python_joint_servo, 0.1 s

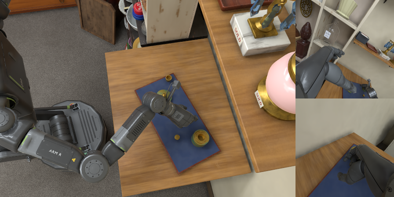R joints 66 43 -62 79 -154 72 -66, 676 -343 98, 52 22 -82, 40 -92 0, 24, tips 15 20 124, 15 73 125, 6 44 72, -10 39 63, -21 38 56. L joints 100 53 -30 124 77 -89 117, 383 155 548, 42 -83 -36, -90 -43 -6, 96, tips 15 12 123, 21 -106 124, 4 -106 125, -13 -107 122, -28 -104 102. Torso joints 297. Camera 389 -572 1041, 14 35 -93, 93 -36 1
right.servo_j([1.161, 0.748, -1.075, 1.382, -2.680, 1.265, -1.159])
right.gripper.move(0.024)
right.move_thumb(0.015, 0.020, 0.124)
right.move_index(0.015, 0.073, 0.125)
right.move_middle(0.006, 0.044, 0.072)
right.move_ring(-0.010, 0.039, 0.063)
right.move_little(-0.021, 0.038, 0.056)
left.servo_j([1.753, 0.924, -0.531, 2.160, 1.344, -1.557, 2.035])
left.gripper.move(0.096)
left.move_thumb(0.015, 0.012, 0.123)
left.move_index(0.021, -0.106, 0.124)
left.move_middle(0.004, -0.106, 0.125)
left.move_ring(-0.013, -0.107, 0.122)
left.move_little(-0.028, -0.104, 0.102)
torso.move(0.297)

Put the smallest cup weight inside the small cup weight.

right.servo_j([1.159, 0.699, -1.099, 1.449, -2.697, 1.286, -1.144])
right.move_index(0.014, 0.074, 0.125)
right.move_middle(0.006, 0.044, 0.073)
right.move_ring(-0.010, 0.039, 0.064)
right.move_little(-0.021, 0.038, 0.058)
